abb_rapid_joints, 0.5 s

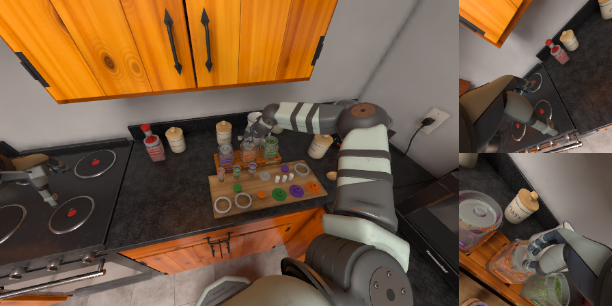R joints 120 50 45 91 46 12 -36, 591 -361 142, 0 0 -100, 96 -27 0, 18, tips 12 23 105, 20 54 106, 5 55 105, -9 36 47. L joints 170 35 31 119 48 -16 -18, 472 230 351, 0 0 -100, -100 0 0, 81, tips 13 10 103, 18 -89 104, 3 -89 105, -11 -90 102. Torso joints 825. Base. Camera 127 -35 669, 62 -29 -73, -43 -90 0
T_ROB_R: MoveAbsJ [119.9,49.9,44.6,90.7,46.0,11.9,-36.1], vmax, fine, tool0;
T_ROB_R: g_MoveTo 18.3;
T_ROB_R: Set_thumb [12.1,23.3,104.5];
T_ROB_R: Set_index [20.0,53.8,105.8];
T_ROB_R: Set_middle [5.2,54.6,105.4];
T_ROB_R: Set_ring [-8.6,36.2,47.4];
T_ROB_L: MoveAbsJ [169.9,35.1,30.5,118.8,47.6,-16.1,-18.4], vmax, fine, tool0;
T_ROB_L: g_MoveTo 80.6;
T_ROB_L: Set_thumb [12.6,10.3,103.3];
T_ROB_L: Set_index [17.7,-89.0,104.3];
T_ROB_L: Set_middle [3.4,-89.5,105.3];
T_ROB_L: Set_ring [-10.6,-90.1,102.1];
Set_torso [825.5];
Set_base [0.0,0.0,0.0];

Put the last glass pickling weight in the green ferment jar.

T_ROB_R: MoveAbsJ [130.0,59.5,44.8,102.9,54.8,14.2,-35.7], vmax, fine, tool0;
T_ROB_R: g_MoveTo 18.0;
T_ROB_R: Set_thumb [12.1,24.2,104.1];
T_ROB_R: Set_index [20.0,55.1,105.8];
T_ROB_R: Set_middle [5.2,54.8,105.4];
T_ROB_R: Set_ring [-8.5,34.2,54.4];
T_ROB_L: MoveAbsJ [169.9,35.0,30.6,118.8,47.7,-16.2,-18.4], vmax, fine, tool0;
Set_base [-0.1,0.0,0.0];
